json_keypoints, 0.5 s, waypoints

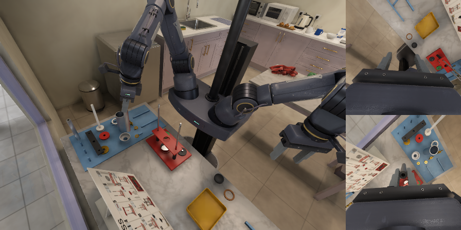R 511 -79 341, 20 -14 -97, -56 -83 0, 19. L 253 442 365, 0 0 -100, 65 -76 0, 63. Base. Camera 713 362 762, -53 -48 -70, -73 67 9
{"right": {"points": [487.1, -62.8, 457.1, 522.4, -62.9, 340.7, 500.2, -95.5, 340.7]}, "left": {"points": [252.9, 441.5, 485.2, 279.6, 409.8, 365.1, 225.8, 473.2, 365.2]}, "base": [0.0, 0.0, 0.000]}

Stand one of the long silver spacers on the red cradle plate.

{"right": {"points": [371.4, 66.1, 546.6, 405.3, 65.8, 430.2, 387.6, 36.0, 430.3]}, "left": {"points": [252.8, 441.4, 485.3, 279.6, 409.7, 365.3, 225.8, 473.0, 365.3]}, "base": [0.1, 0.0, 0.000]}
